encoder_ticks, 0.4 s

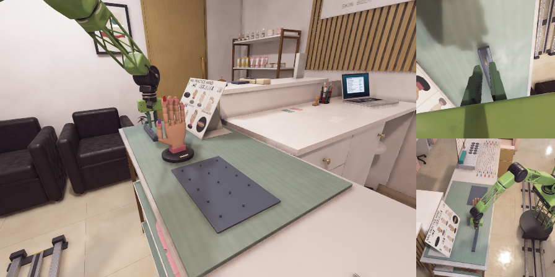R joints -12 53 77 0 49 -49, 998 198 76, -1 0 -100, -88 48 0, 16. Torso joints 690. Base. Camera 399 -492 362, 79 49 -37, 52 -85 -3
1912,2656,2929,2047,2611,1487,16,690,0,0,2048

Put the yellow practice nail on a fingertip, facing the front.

1912,2660,2933,2048,2602,1485,16,690,0,0,2048
